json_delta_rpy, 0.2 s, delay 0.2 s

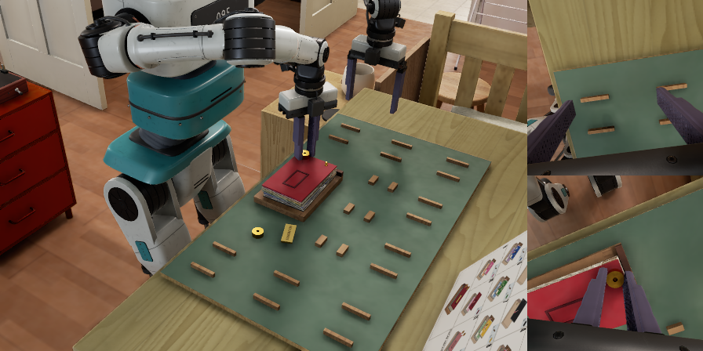R 325 75 73, 0 0 -100, 51 86 0, 23. L 374 343 106, 0 0 -100, 100 -1 0, 117. Base. Camera 863 -970 844, -43 69 -58, 84 54 1

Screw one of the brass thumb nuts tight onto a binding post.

{"right": {"position": {"x": -0.7, "y": 0.3, "z": -0.2}, "rotation": {"roll": 0.0, "pitch": 0.1, "yaw": -6.6}, "grip": 0.10}}
